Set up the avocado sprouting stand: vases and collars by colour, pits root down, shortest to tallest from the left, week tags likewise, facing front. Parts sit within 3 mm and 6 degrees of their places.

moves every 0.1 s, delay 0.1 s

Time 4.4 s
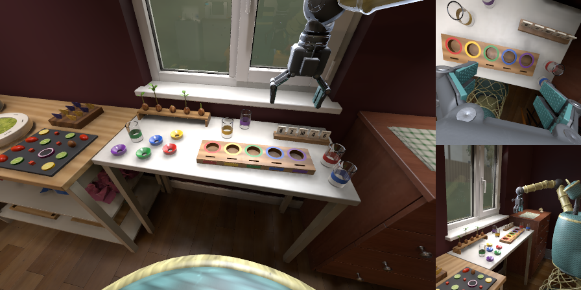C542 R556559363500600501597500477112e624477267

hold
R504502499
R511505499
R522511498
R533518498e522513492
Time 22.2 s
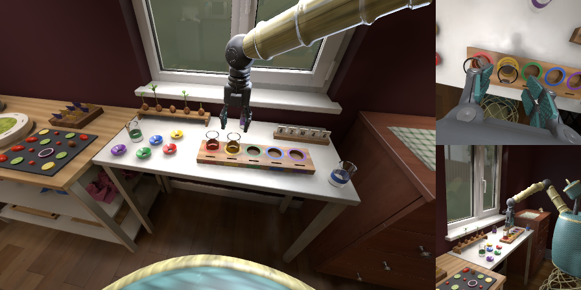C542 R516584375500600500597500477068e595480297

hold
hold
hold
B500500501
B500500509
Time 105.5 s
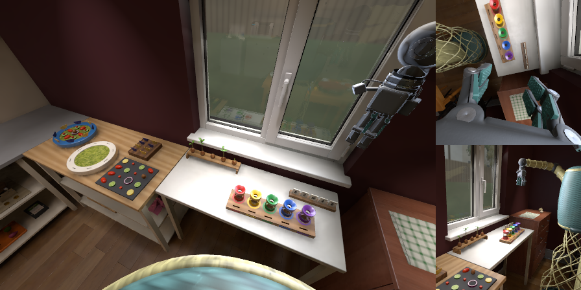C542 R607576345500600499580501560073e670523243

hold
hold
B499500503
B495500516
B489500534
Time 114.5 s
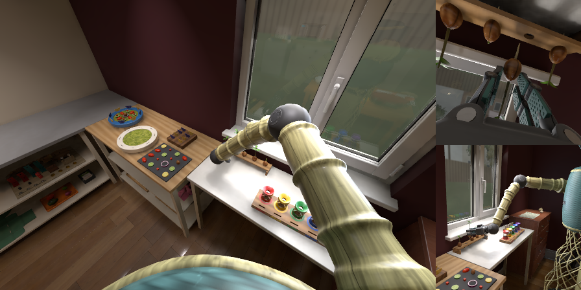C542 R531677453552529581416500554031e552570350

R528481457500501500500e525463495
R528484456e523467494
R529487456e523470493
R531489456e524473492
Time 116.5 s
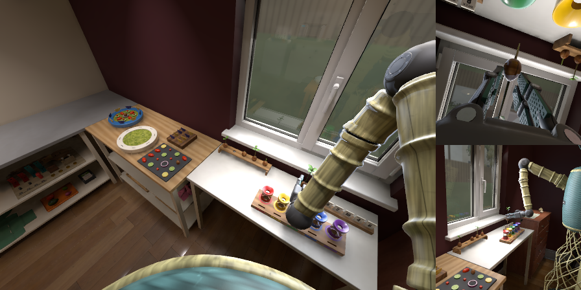C542 R602661361551529581416500554031e600528332

R527500471e447501518
R526500472e429509523
R525499472e421519524
R526499472e421535522
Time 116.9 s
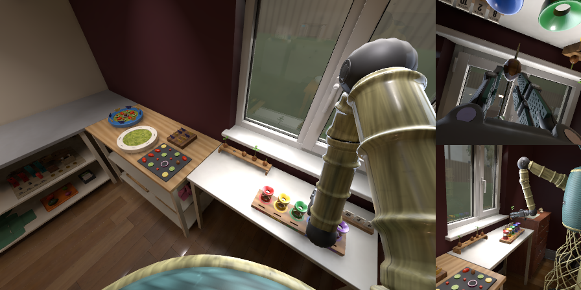C542 R616661346551529581416500554031e572532341

R527501471e424549520
R528503470e432562517
R529505468e449571513
R528508468e470572509
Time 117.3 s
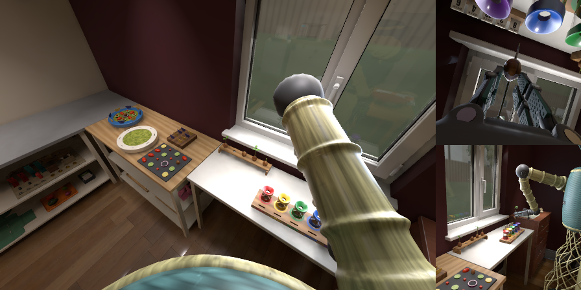C542 R627661335551530580416500554031e550549347

R522514476e496556505
R514519485e514535503
R507523493e522520502
R502525497e529511503
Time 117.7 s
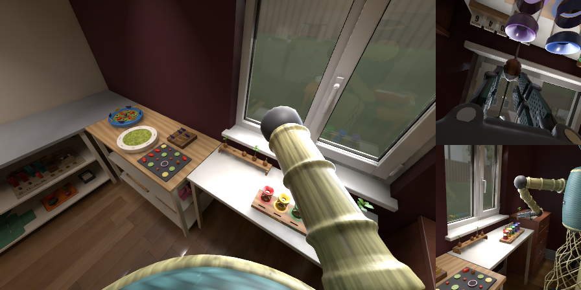C542 R635668325553529580416500555031e546572350

R499524499e524512501
R500521500
R500513501
hold
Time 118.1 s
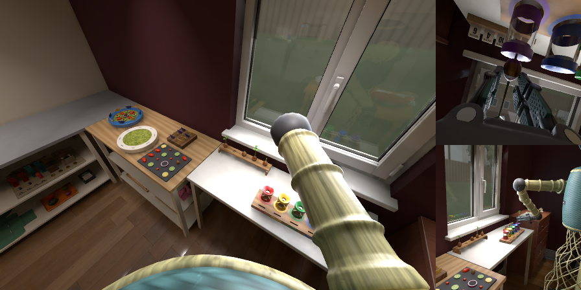C542 R635677325553529580416500555031e555578351

hold
hold
hold
R500502500
R500504499
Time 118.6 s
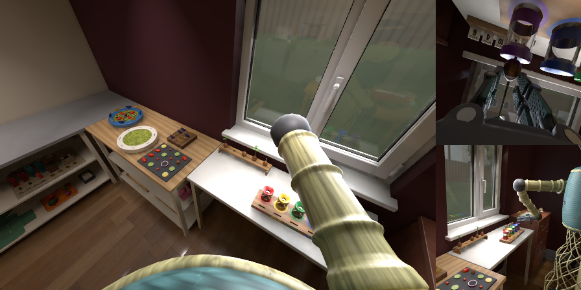C542 R635678325553529580416500555031e555578351

R500505499
R500505499
R499506499
R499506499
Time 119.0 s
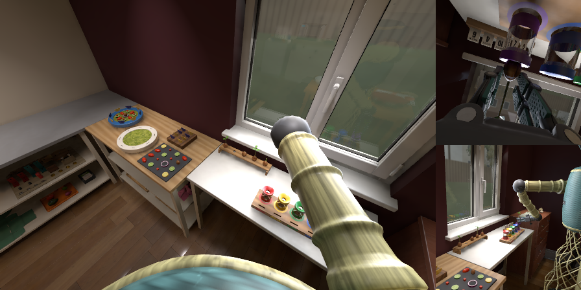C542 R635680325553529580416500555031e556581350

R500505500
R500504500
hold
R500500500
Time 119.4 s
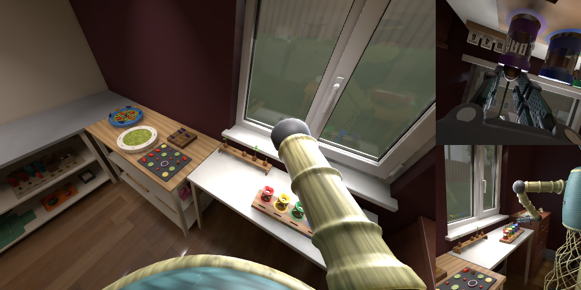C542 R636682325553528580416501555031e557582350

R500500500
hold
hold
hold
hold
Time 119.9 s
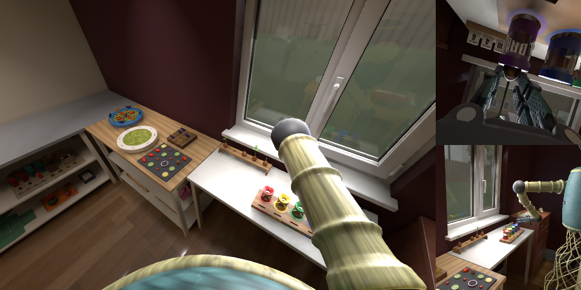C542 R636682325553529580416500555031e556582350

R500500500500500500518
hold
hold
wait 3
R497498496
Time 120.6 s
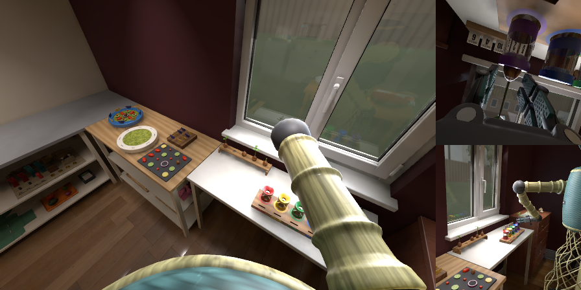C542 R636682325553529580416500555050e556582350

R492495489
R486494485
R480494487
R471495494
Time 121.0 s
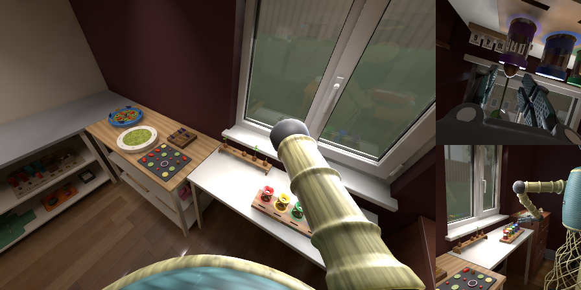C542 R631680320553529580416500555049e554583350

R460497504e487481500
R453498513e495470499
R452500519501500500500e505466499
R452502523e498468499
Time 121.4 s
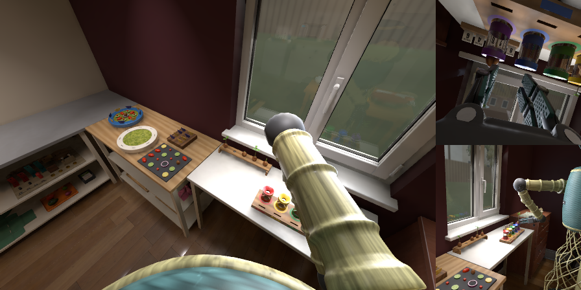C542 R616679322553529580417501555049e550575350

R453502526e503470498
R452502527e496476497
R453502526501499500500e498481498
R453503526501499500505e502483499
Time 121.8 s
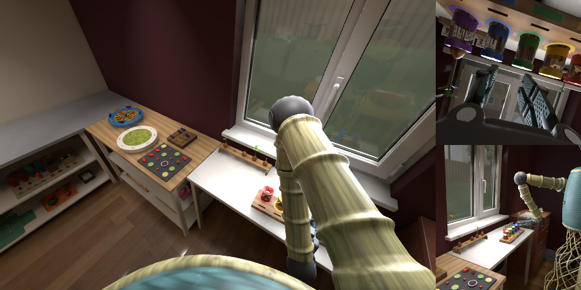C542 R595680332553528580417500555049e550563350

R454503527e493488497
R455503528e497489498
R454503528e504495498
R455503529501500500500e496495499
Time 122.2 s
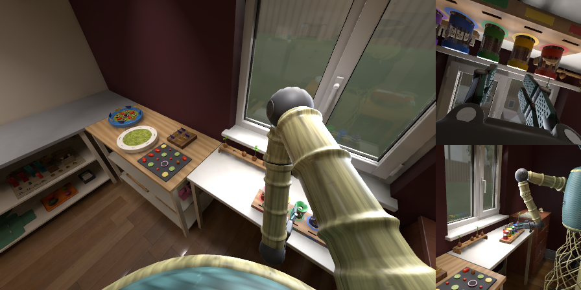C542 R575681344553527580417500555054e549557349

R457503530e490496499
R458503533500499499500e503501500
R460503536e504502500
R466504539501499500500e495500500
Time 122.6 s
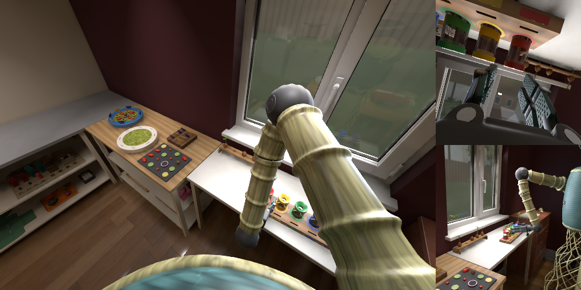C542 R556682357554526580417501556054e548556349

R470503543e488499499
R475503546e505502501
R482502550e519506502
R492503552e514506501
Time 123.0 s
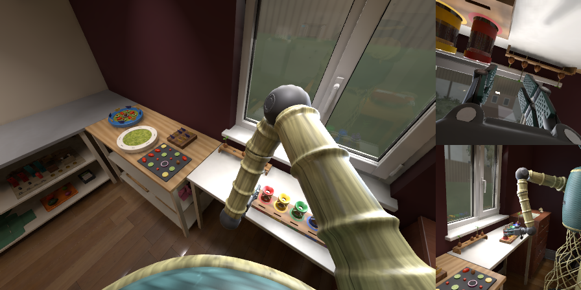C542 R543684376554525581417501555054e547556349

R499504553501499500500e507505501
R503505552e505505501
R508506551e506506501
R515508550e509508501
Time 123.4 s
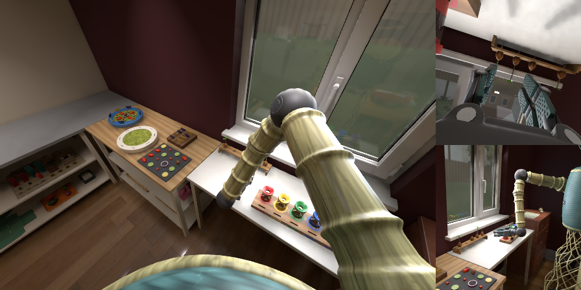C542 R541685402554524581417500555054e552560349

R521509550e511512502
R523510546e512514502
R524511541e511516502
R522510534e512513501
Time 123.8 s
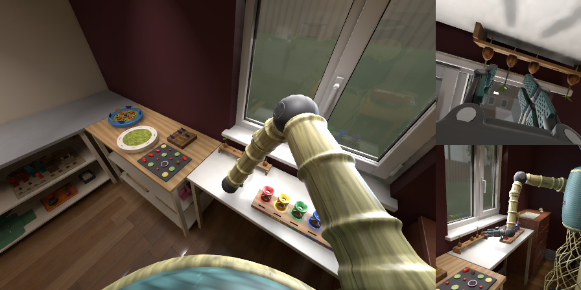C542 R549689423554524581417500555054e556565350

R518507525e509511501
R512505514e507506500
R505502506
R501500501
